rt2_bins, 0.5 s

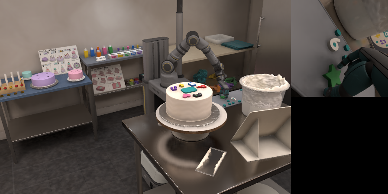R 332 299 18, -1 -19 -98, 100 -3 0, 31, tips 13 9 105, 13 70 106, 6 37 62. Base. Camera 1787 -978 895, -83 37 -42, 43 90 -4

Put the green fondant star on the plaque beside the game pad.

0 128 128 130 128 128 128 222 128 131 128 128 124 128 128 128 128 128 128 128
